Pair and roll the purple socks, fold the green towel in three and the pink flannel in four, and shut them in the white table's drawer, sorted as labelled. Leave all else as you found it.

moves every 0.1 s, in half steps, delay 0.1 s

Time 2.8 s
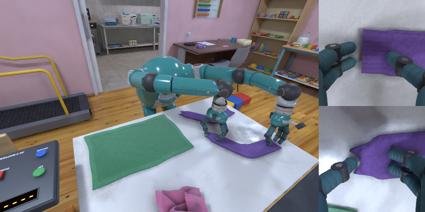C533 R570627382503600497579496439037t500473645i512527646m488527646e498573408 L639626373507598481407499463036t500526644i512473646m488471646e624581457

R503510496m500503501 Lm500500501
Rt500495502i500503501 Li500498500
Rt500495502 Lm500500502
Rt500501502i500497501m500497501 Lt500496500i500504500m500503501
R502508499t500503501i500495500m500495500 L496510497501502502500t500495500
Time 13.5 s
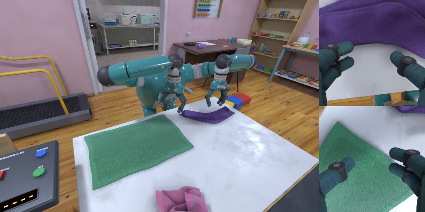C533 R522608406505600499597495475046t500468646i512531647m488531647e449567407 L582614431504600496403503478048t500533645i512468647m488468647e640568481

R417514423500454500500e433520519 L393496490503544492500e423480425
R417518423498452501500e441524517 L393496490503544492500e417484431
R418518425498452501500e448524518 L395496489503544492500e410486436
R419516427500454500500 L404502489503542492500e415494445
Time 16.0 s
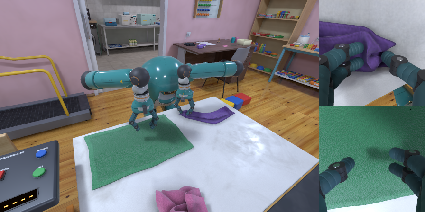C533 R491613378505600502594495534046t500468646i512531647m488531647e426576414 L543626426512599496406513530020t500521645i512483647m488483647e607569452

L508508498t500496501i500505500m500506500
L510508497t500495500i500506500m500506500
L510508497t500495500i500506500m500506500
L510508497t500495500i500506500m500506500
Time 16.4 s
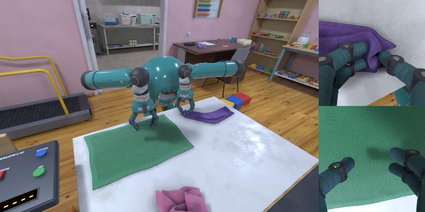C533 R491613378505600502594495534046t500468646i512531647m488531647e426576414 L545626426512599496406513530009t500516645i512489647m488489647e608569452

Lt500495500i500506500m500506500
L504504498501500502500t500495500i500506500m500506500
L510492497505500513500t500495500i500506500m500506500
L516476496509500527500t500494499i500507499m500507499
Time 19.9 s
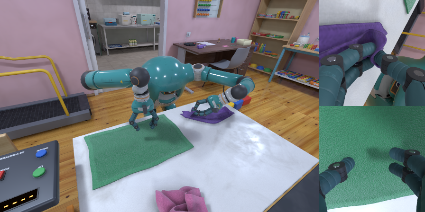C533 R491613378505600502594495534046t500468646i512531647m488531647e426575414 L558622422429567522436426520000t500510646i512497647m488497647e640598470

L523508492486500455500t500501497i500493499m500493498
L530504489482500444500t500518499i500481500m500482499
L530500489481500442500t500523500i500476500m500476500
L523494492481500442500t500522501i500476501m500475501e473434487
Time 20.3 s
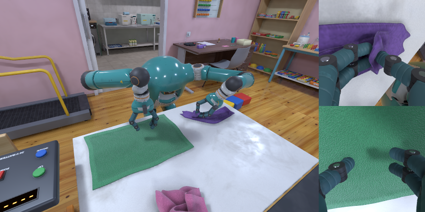C533 R491613378505600502594495534046t500468646i512531647m488531647e426575414 L564624420455588515416453527012t500518645i512488646m488488646e637590468

L512486496481500447500t500511500i500484500e467440484
L495470503488500464500t500503500m500492500e467452484
L477458508494500480500
L450466517493500481500
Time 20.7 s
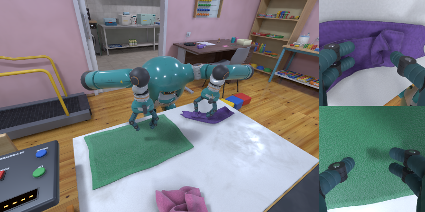C533 R491613378505600502594495534046t500468646i512531647m488531647e426575414 L565618420487599504406487530047t500533646i512469647m488469647e629575463

L427484524492500475500
L415494528492500472500
L419500526492500472500
L440514520493500479500
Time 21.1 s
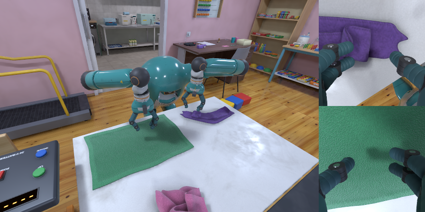C533 R491613378505600502594495534046t500468646i512531647m488531647e426575414 L548616425507600498405508531047t500533646i512468647m488469647e612567455

L462524513495500487500
L482518505
hold
hold
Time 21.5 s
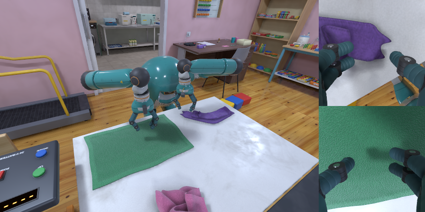C533 R491613378505600502594495534046t500468646i512531647m488531647e426575414 L543619427514599496406514530047t500533646i512468647m488469647e606566452

hold
L502524499501500502500t500495500i500505500m500505500e507506501
L502544499502500504500
L502538499t500495500i500505500m500505500
L502522499i500502500m500502500
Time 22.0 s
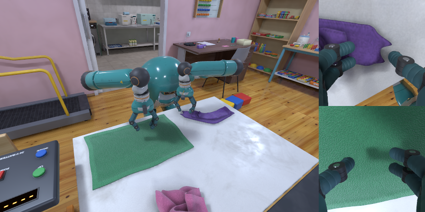C533 R491613378505600502594495534046t500468646i512531647m488531647e426576413 L543624427512599496406513531041t500530646i512471647m488471647e607568452

L501510502t500492498i500506499m500506499
L503508501500500500500t500488497i500509498m500509498
hold
Lt500504502i500498501m500497501
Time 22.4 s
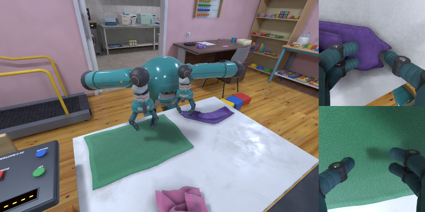C533 R491613378505600502594495533046t500468646i512531647m488531647e426576413 L544627427511599496406512531024t500520643i512478646m488479646e608570452

L500502500t500510503
Lt500513503
Lt500513503
Lt500513503m500499500
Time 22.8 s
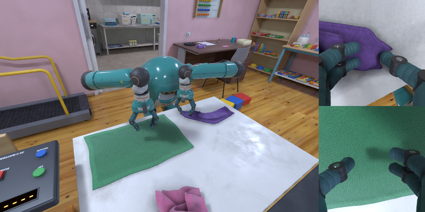C533 R491613378505600502594495534046t500468646i512531647m488531647e426576413 L544626426511599496406512530029t500522644i512475647m488475647e608570452

Lt500512503
Lt500512503
Lt500512503
Lt500502502i500505500m500505500
L500508500t500498501
L502508499t500496501i500506500m500505500
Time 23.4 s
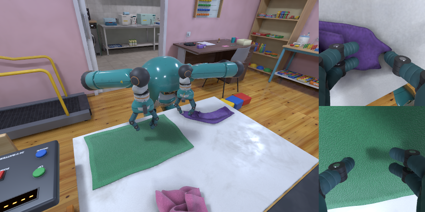C533 R491613378505600502594495534046t500468646i512531647m488531647e426576413 L544626426511599496405512530032t500525645i512476647m488475647e608570452

L505508497t500496500i500506500m500505500
L508508498t500495500i500506500m500505500
L510510497t500495500i500506500m500505500
L508508498t500495500i500506500m500506500
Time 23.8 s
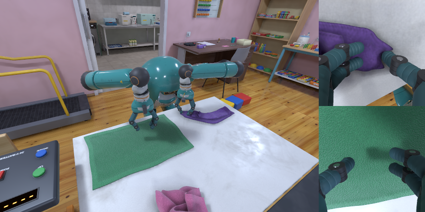C533 R491613378505600502594495534046t500468646i512531647m488531647e426576413 L544626426511599496405511531020t500521645i512484647m488482647e609570452

L508508498t500496500i500506500m500505500
L508508498t500496500i500506500m500506500
L508508498t500496501i500506500m500506500
L510508497t500496501i500506500m500506500
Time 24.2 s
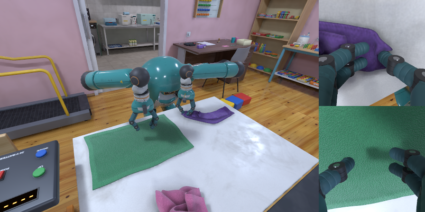C533 R491613378505600502594495534046t500468646i512531647m488531647e426576413 L545626426511599496405511531011t500517645i512489647m488487647e610570452

L510508497t500496501i500506500m500506500
Lt500495500i500506499m500506499
L505510497t500495500i500506499m500506499
L505506497500500500500t500495500m500506500
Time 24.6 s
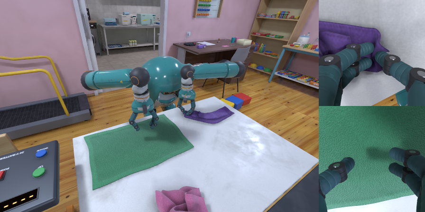C533 R491613378505600502594495534046t500468646i512531647m488531647e426576413 L546626426511599496405511531000t500511645i512496647m488495647e610570453

L512492496504500512500t500495500
L518476495508500523500t500494500
L523466492513500538500t500496498i500504498m500504498
L528466492517500550500t500489495i500510496m500509496
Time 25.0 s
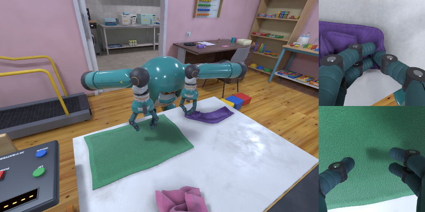C533 R491613378505600502594495534046t500468646i512531647m488531647e426576413 L548624425502600499405502531000t500510647i512497648m488497648e615572455

L535474489519500558500t500483491i500514493m500514493
L535484489521500561500t500481490i500516492m500515492
L535496489521500561500i500515493e558562538
L532504488519502558500m500514493
